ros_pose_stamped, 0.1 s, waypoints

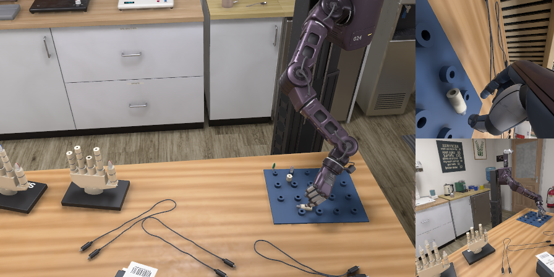R 473 -506 913, -37 -49 -79, 80 -60 0, 16, tips 13 20 104, 13 59 105, 5 36 63, -8 34 56, -18 33 50. Base. Camera 1080 -1208 1877, -67 38 -63, 49 87 0
pose: {position: {x: 0.4732, y: -0.5060, z: 0.9125}, orientation: {x: 0.847, y: 0.420, z: -0.291, w: 0.146}}
gripper: {position: 0.0156}
thumb: {thumb_x: 0.0127, thumb_y: 0.0196, thumb_z: 0.1044}
index: {index_x: 0.0129, index_y: 0.0593, index_z: 0.1053}
middle: {middle_x: 0.0053, middle_y: 0.0365, middle_z: 0.0626}
ring: {ring_x: -0.0079, ring_y: 0.0338, ring_z: 0.0556}
little: {little_x: -0.0180, little_y: 0.0329, little_z: 0.0500}
base: {forward: 0.0000, left: 0.0000, turn_left: 0.000}

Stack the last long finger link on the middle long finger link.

pose: {position: {x: 0.4799, y: -0.4981, z: 0.9136}, orientation: {x: 0.825, y: 0.411, z: -0.342, w: 0.181}}
gripper: {position: 0.0154}
thumb: {thumb_x: 0.0128, thumb_y: 0.0199, thumb_z: 0.1044}
index: {index_x: 0.0128, index_y: 0.0594, index_z: 0.1053}
middle: {middle_x: 0.0052, middle_y: 0.0364, middle_z: 0.0621}
little: {little_x: -0.0178, little_y: 0.0330, little_z: 0.0499}
base: {forward: -0.0001, left: -0.0004, turn_left: 0.000}
